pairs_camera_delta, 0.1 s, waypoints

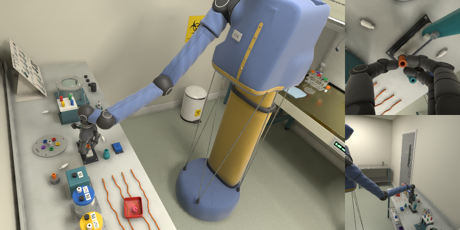R -445 177 1379, -16 71 68, 31 -62 72, 11, tips 0 -19 159, 15 16 161, -15 13 159. Base. Camera 1137, 14 -77 -62

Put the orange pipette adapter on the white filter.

position x=+0 y=-1 z=-1 rotation rx=-0.2 ry=-0.2 rz=-0.6 grip=+12 thumb thumb_x=+0 thumb_y=-7 thumb_z=+0 index index_x=+0 index_y=+7 index_z=+0 middle middle_x=+0 middle_y=+9 middle_z=+1 | base forward=-1 left=+0 turn_left=+0.0
